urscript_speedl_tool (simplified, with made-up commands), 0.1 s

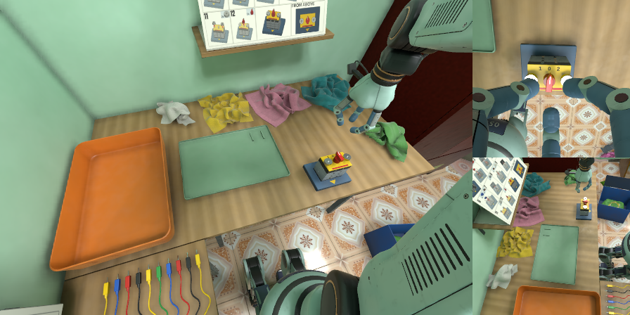R 329 392 390, 2 100 8, 98 0 -21, 28, tips 0 -22 147, 19 11 146, -19 11 147. Base. Camera 633, 0 83 56, 100 0 0

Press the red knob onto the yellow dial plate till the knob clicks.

halt
